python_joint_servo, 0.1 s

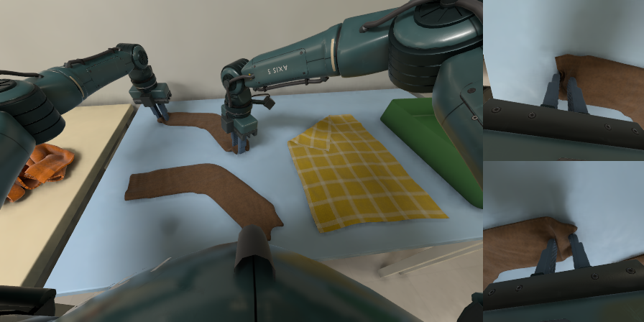R joints 112 -3 -126 69 -54 65 -68, 511 34 814, 3 2 -100, -81 -58 -3, 24. L joints 91 29 -94 39 94 -80 12, 656 322 815, 13 -3 -99, 3 -100 4, 15. Torso joints 251. Base. Head 3 47. Camera 107 3 1179, 68 4 -73, 5 -100 0
right.servo_j([1.951, -0.056, -2.207, 1.206, -0.942, 1.134, -1.186])
right.gripper.move(0.024)
left.servo_j([1.583, 0.508, -1.639, 0.686, 1.635, -1.404, 0.205])
left.gripper.move(0.015)
torso.move(0.251)
base.move(0.000, 0.000, 0.000)
head.move(0.052, 0.819)

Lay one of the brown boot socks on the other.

right.servo_j([1.931, -0.074, -2.208, 1.165, -0.942, 1.147, -1.200])
right.gripper.move(0.019)
left.servo_j([1.574, 0.496, -1.642, 0.679, 1.629, -1.400, 0.210])
left.gripper.move(0.001)
